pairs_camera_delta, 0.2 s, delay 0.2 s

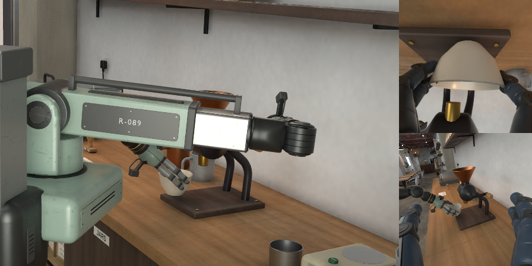R 138 -25 1560, -25 -15 96, 96 7 27, 126, tips 0 -75 146, 12 74 147, -12 74 147. L -73 132 1941, 59 63 50, -50 -21 84, 83, tips 0 53 146, 12 -46 147, -12 -48 147. Camera 625, 5 -98 -21

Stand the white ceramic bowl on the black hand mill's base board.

R: position x=+0 y=+0 z=+0 rotation rx=-0.1 ry=+0.0 rz=-0.1 | L: position x=+68 y=+12 z=+16 rotation rx=+0.0 ry=+2.7 rz=+0.0 grip=-15 thumb thumb_x=+0 thumb_y=-22 thumb_z=-1 index index_x=+0 index_y=+19 index_z=-2 middle middle_x=+0 middle_y=+20 middle_z=-2
